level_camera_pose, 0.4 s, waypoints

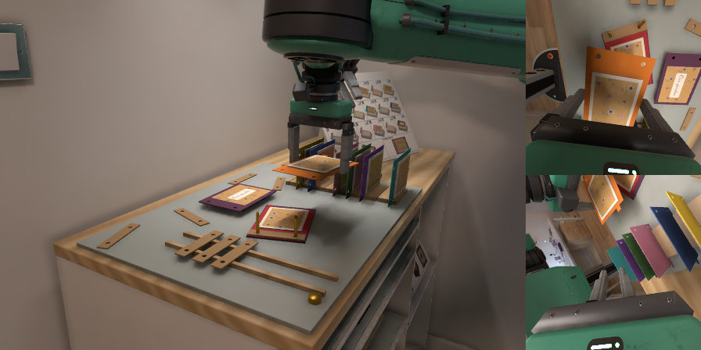R 211 109 973, 30 70 -65, -35 71 61, 22. L 108 209 782, 0 100 0, -77 0 64, 104. Base. Camera 335, 0 29 96, 100 0 0
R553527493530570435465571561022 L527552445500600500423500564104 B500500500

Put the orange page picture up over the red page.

R544535504524592470437538567022 L512563445500600500403500523098
